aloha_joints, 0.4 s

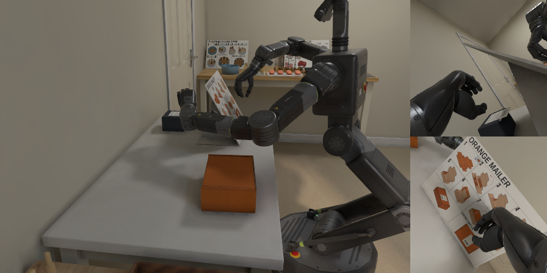R joints 108 27 -95 111 76 -58 44, 446 36 962, 0 0 -100, 67 74 0, 10, tips 15 35 124, 21 60 125, 4 60 125, -12 60 122, -27 62 110. L joints 38 62 -31 77 -7 50 78, 568 334 976, 56 -71 -42, -27 33 -91, 31, tips 15 -24 124, 21 -70 126, 4 -70 126, -12 -70 122, -28 -73 109. Torso joints 232. Base. Camera -253 1477 1330, 51 -79 -35, -84 -54 -1
[0.659, 1.086, -0.545, 1.350, -0.120, 0.880, 1.370, 0.32, 0.015, -0.024, 0.124, 0.021, -0.070, 0.126, 0.004, -0.070, 0.126, -0.012, -0.070, 0.122, -0.028, -0.073, 0.109, 1.888, 0.465, -1.659, 1.941, 1.325, -1.006, 0.763, 0.10, 0.015, 0.035, 0.124, 0.021, 0.060, 0.125, 0.004, 0.060, 0.125, -0.012, 0.060, 0.122, -0.027, 0.062, 0.110, 0.232, 0.000, 0.000, 0.000]

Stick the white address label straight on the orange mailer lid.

[0.649, 0.992, -0.569, 1.245, -0.147, 0.936, 1.293, 0.32, 0.015, -0.024, 0.124, 0.021, -0.070, 0.126, 0.004, -0.070, 0.126, -0.012, -0.070, 0.122, -0.028, -0.073, 0.109, 1.887, 0.466, -1.659, 1.939, 1.326, -1.006, 0.761, 0.11, 0.015, 0.034, 0.124, 0.021, 0.060, 0.125, 0.004, 0.060, 0.125, -0.012, 0.061, 0.122, -0.027, 0.062, 0.110, 0.232, 0.000, 0.000, 0.000]
